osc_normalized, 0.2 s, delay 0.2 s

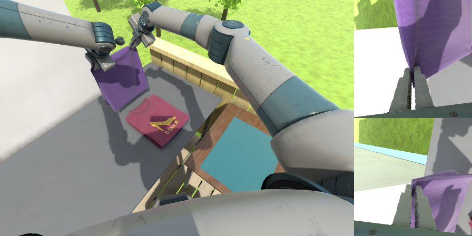R 924 60 1192, 54 46 -70, -54 -46 -71, 7. L 770 239 1192, 54 46 -71, -54 -46 -71, 7. Base. Head -12 55. Camera 126 -14 1599, 56 -12 -82, -21 -98 0

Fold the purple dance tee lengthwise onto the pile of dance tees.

[0.000, 0.000, 0.000, 0.000, 0.000, 0.000, 0.91, 0.000, 0.000, 0.000, 0.000, 0.000, 0.000, 0.93, 0.000, 0.000, 0.000, 0.000, 0.000]
